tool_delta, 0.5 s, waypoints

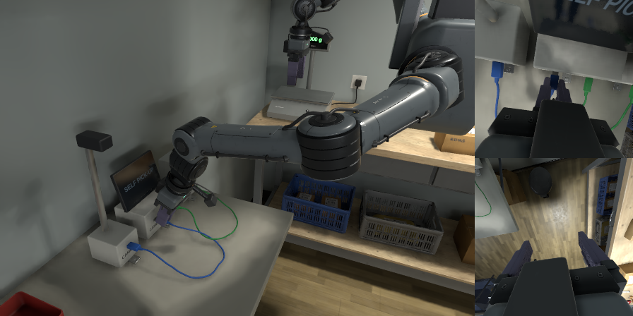R 197 256 1064, 0 100 0, 38 0 93, 94. L -181 545 688, -38 91 16, 38 0 92, 16. Base. Camera 603, 1 46 89, 100 -2 0

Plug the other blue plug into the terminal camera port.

R501500500 L513500503500502499484 B500500500
